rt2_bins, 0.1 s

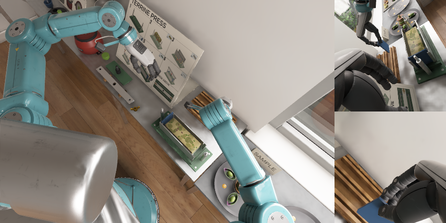R 589 -46 127, 0 -1 -100, 100 9 0, 0, tips 15 40 124, 24 54 126, 7 54 125. L 485 236 202, 0 0 -100, -33 94 0, 40, tips 15 -19 124, 24 -74 125, 7 -74 125. Base. Camera 233 -136 788, 31 31 -90, 73 -68 2

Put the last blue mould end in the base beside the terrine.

0 122 128 139 128 129 151 255 128 128 128 128 128 128 128 128 128 128 128 128 128 128 128 148 128 128 128 128 128 128 128 128 128 128 128 128
